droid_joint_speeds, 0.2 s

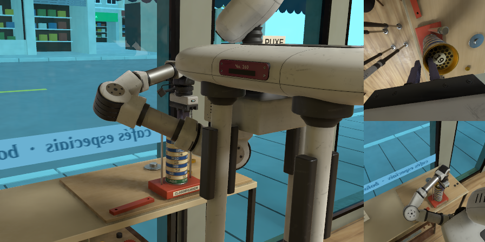R joints -60 109 60 128 56 100 14, 545 -58 264, 0 0 -100, 100 -1 0, 20. Torso joints 689. Base. Camera -547 744 583, 79 -58 -21, -59 -81 1

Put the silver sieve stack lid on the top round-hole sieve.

[0.00, 0.05, -0.08, -0.07, -0.07, 0.06, 0.01, 0.82, 0.000, 0.000, 0.000, 0.00]
